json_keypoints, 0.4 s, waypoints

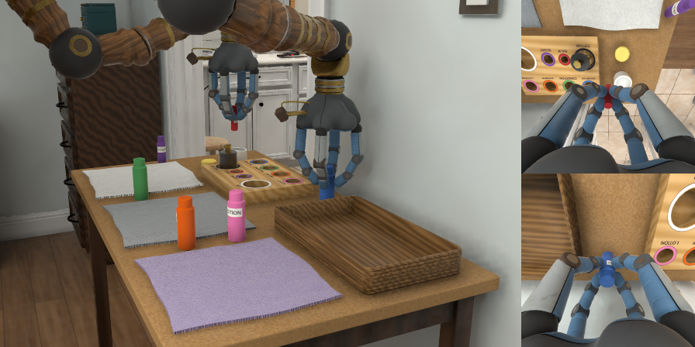R 774 -183 68, 0 0 -100, 70 71 0, 27, tips 0 -24 178, 22 0 178, 0 22 179, -24 0 179. L 717 194 153, 0 0 -100, -71 70 0, 13, tips 0 16 179, 16 0 179, 0 -16 180, -17 0 179. Base. Camera 161 -1192 408, 40 88 -27, 91 -42 0
{"right": {"points": [773.7, -182.8, 188.1, 757.2, -199.3, 68.1, 790.1, -166.1, 68.1], "thumb": [0.0, -24.1, 178.5], "index": [22.4, -0.3, 178.5], "middle": [0.4, 22.2, 178.6], "ring": [-24.2, -0.4, 178.7]}, "left": {"points": [716.4, 194.5, 272.7, 705.2, 205.9, 152.6, 728.4, 183.0, 152.7], "thumb": [0.0, 16.1, 179.3], "index": [15.8, 0.0, 179.2], "middle": [0.1, -16.1, 180.0], "ring": [-17.0, 0.1, 178.8]}, "base": [0.0, 0.0, 0.000]}

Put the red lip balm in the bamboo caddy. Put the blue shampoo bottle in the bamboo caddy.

{"right": {"points": [773.2, -182.3, 188.2, 762.7, -193.6, 68.1, 784.8, -170.6, 68.2], "thumb": [0.0, -17.3, 174.7], "index": [12.7, 0.2, 173.4], "middle": [0.0, 10.8, 173.4], "ring": [-13.1, -0.1, 173.4]}, "left": {"points": [695.2, 137.4, 272.4, 688.2, 144.9, 152.4, 702.7, 130.5, 152.4], "thumb": [0.0, 7.9, 175.2], "index": [4.5, 0.1, 173.1], "middle": [1.1, -3.9, 173.7], "ring": [-6.8, 0.0, 173.5]}, "base": [0.1, 0.0, 0.000]}
